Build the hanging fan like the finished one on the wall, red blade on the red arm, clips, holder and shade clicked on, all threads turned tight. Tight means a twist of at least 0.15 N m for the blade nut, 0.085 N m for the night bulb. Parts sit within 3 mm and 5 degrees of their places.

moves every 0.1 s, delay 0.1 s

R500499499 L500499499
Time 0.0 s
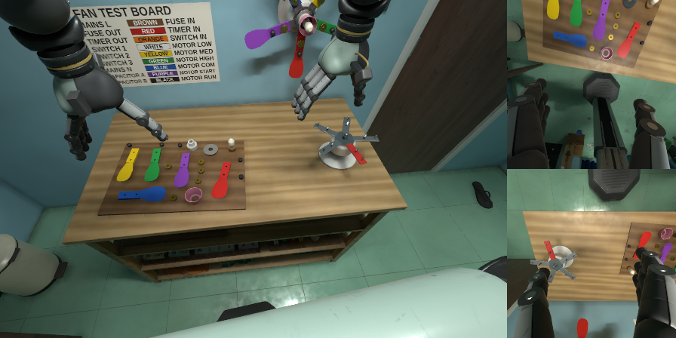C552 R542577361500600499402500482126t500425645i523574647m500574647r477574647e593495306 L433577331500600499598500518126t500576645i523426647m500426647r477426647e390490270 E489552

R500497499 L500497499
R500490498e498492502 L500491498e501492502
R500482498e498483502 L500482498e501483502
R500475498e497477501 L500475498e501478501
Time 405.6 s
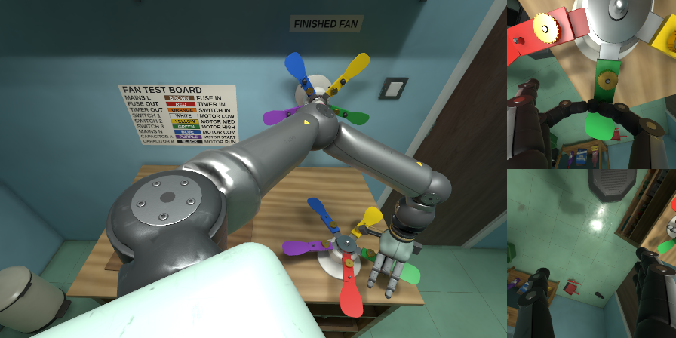C542 R631580221499600499457500590126t500425645i523574647m500574647r477574647e590496158 L594664326503599490553507584013t500518629i523417643m500488630r477411640e529560354 E564542

hold
hold
L499498499
L499496499
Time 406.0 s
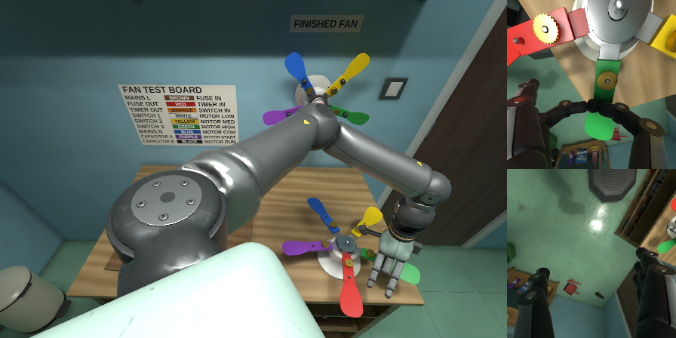C542 R631580221499600499457500590126t500425645i523574647m500574647r477574647e590496158 L594664326503599490553507584013t500518629i523417643m500488630r477411640e529560354 E564542

hold
hold
L498499500
hold
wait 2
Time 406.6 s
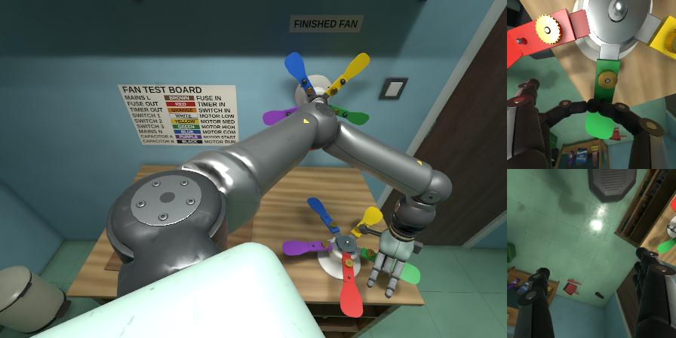C542 R631580221499600499457500590126t500425645i523574647m500574647r477574647e590496158 L594663326503599490553507584013t500518629i523417643m500488630r477411640e528559354 E564542

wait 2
L497499500
L495500499
hold
L498499500
hold
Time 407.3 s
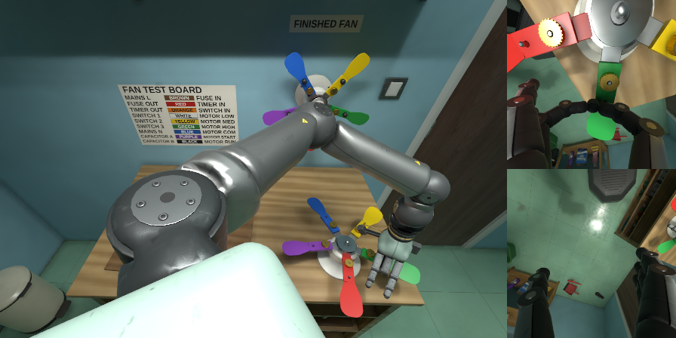C542 R631580221499600499457500590126t500425645i523574647m500574647r477574647e590496158 L593663326503599490553507584013t500518629i523417643m500488630r477411640e528560355 E564542

hold
L499500500
L499501500
L499503500
L499504500
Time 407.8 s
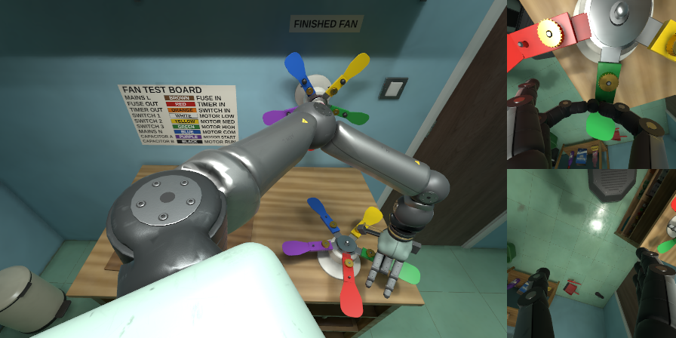C542 R631580221499600499457500590126t500425645i523574647m500574647r477574647e590496158 L593663326503599490553507584013t500518629i523417643m500488630r477411640e528560355 E564542

L499504499
L499499499
L498498499
hold
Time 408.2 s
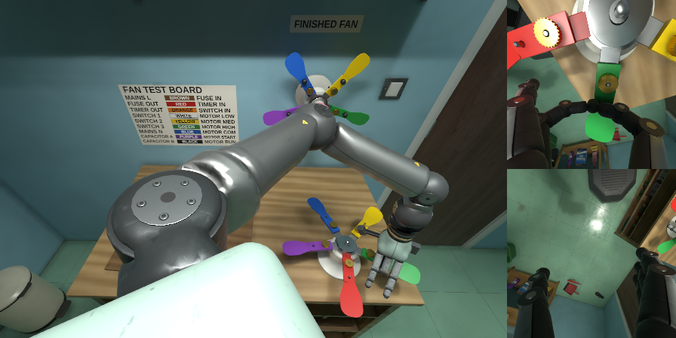C542 R631580221499600499457500590126t500425645i523574647m500574647r477574647e590496158 L594664326503599490553507584013t500518628i523417643m500488630r477411640e528560354 E564542

hold
hold
hold
L499498499
L499496499
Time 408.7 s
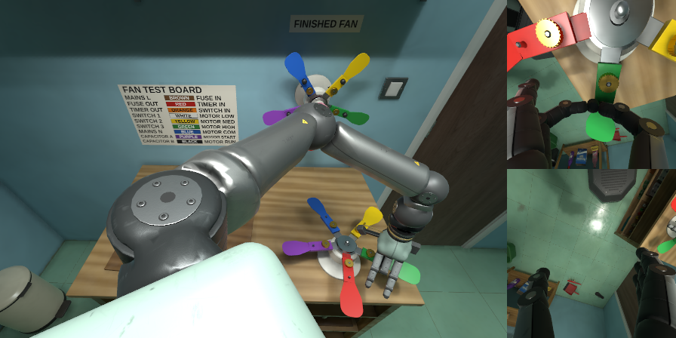C542 R631580221499600499457500590126t500425645i523574647m500574647r477574647e590496158 L593664326503599490553507584013t500518629i523417643m500488630r477411640e528560355 E564542

hold
hold
hold
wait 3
L502499498
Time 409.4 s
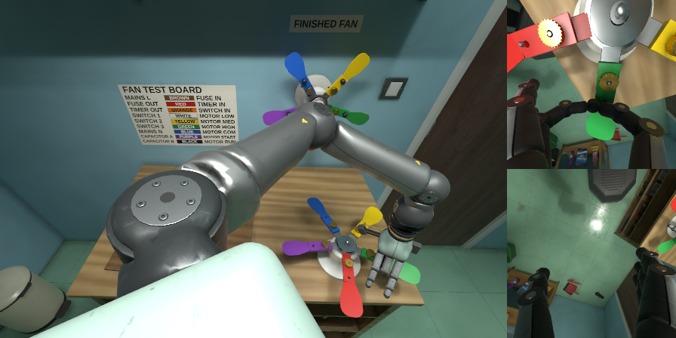C542 R631580221499600499457500590126t500425645i523574647m500574647r477574647e590496158 L593663326503599490553507584013t500518629i523417643m500488630r477411640e528560355 E564542

L505499497
L503499497499501500500
hold
L499499499500500500500
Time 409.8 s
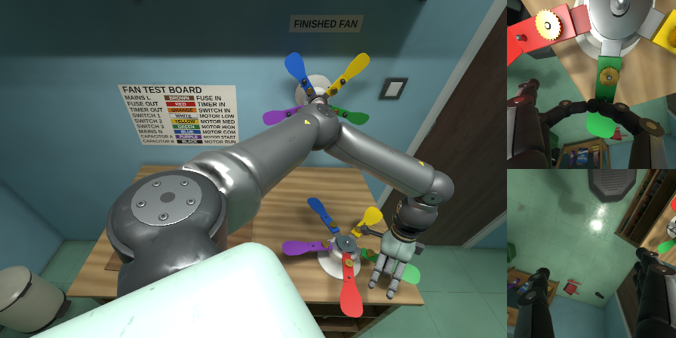C542 R631580221499600499457500590126t500425645i523574647m500574647r477574647e590496158 L595663325503599489554508584013t500518629i523417643m500488630r477411640e529560354 E564542

hold
L499500500
L499501500
L498503500
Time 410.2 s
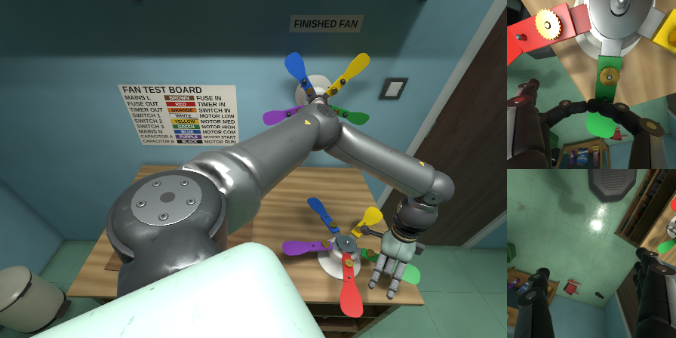C542 R631580221499600499457500590126t500425645i523574647m500574647r477574647e590496158 L595663325503599489554508584013t500518629i523417643m500488630r477411640e529560353 E564542

L498504500
L499499500
hold
hold
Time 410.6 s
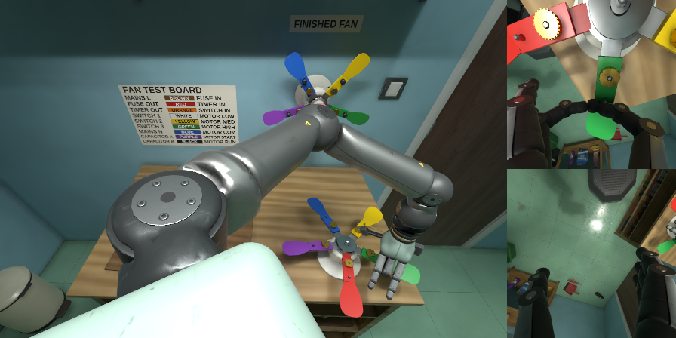C542 R631580221499600499457500590126t500425645i523574647m500574647r477574647e590496158 L595664325503599489554508584013t500518629i523417643m500488630r477411640e529560353 E564542

hold
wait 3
L498498500501499500500
L498497500
hold
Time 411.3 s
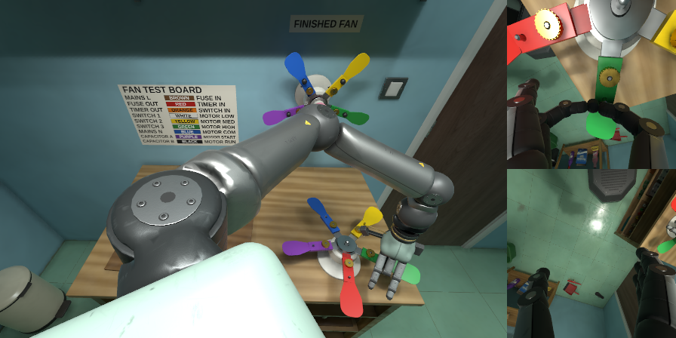C542 R631580221499600499457500590126t500425645i523574647m500574647r477574647e590496158 L595664325503599490553507584013t500518629i523417643m500488630r477411640e529560353 E564542

L499498499
hold
hold
L499499500
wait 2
L501498504502500499500
L503496508503500499500
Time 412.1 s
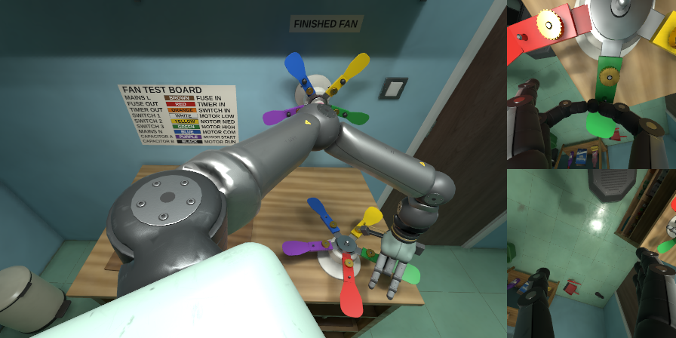C542 R631580221499600499457500590126t500425645i523574647m500574647r477574647e590496158 L595663325503599490553507584013t500518629i523417643m500488630r477411640e529560353 E564542

L503496508503500499500
L502497507503500499500
hold
L499498501
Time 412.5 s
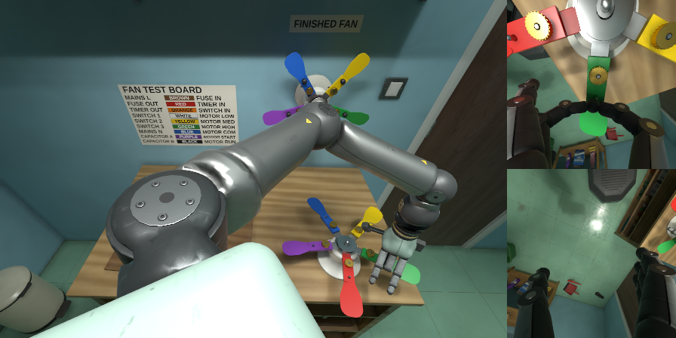C542 R631580221499600499457500590126t500425645i523574647m500574647r477574647e590496158 L596662328504600494553503585013t500518629i523417643m500488630r477411640e530559353 E564542

hold
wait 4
L500500499
L502502499
L502503499
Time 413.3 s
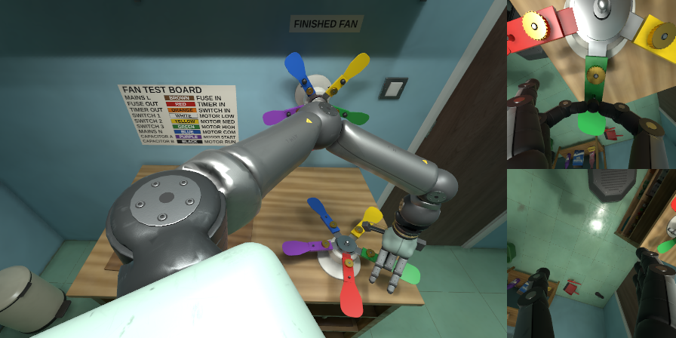C542 R631580221499600499457500590126t500425645i523574647m500574647r477574647e590496158 L597662328504600495553502585013t500518629i523417643m500488630r477411640e530559353 E564542

L501503499
L500503499
L499504499
L498504500
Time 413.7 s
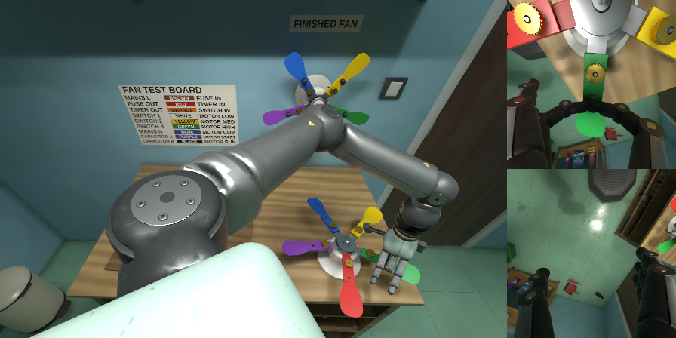C542 R631580221499600499457500590126t500425645i523574647m500574647r477574647e590496158 L598664328504600495553502585013t500518629i523417643m500488630r477411640e531560352 E564542

L498504500
L498505500
L499505500
L499504500
